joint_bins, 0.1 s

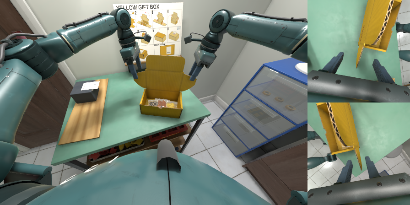R joints 105 29 -99 72 113 -85 -46, 553 -132 945, -2 21 -98, 100 -4 -3, 36. L joints 96 27 -84 66 102 -94 -51, 565 135 944, -4 -20 -98, -100 4 3, 80. Torso joints 290. Base. Head 6 47. Camera 109 8 1217, 68 7 -73, 10 -100 0

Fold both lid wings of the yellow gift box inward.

127 128 128 129 127 129 128 83 127 128 128 128 127 129 128 102 128 128 128 128 128 128
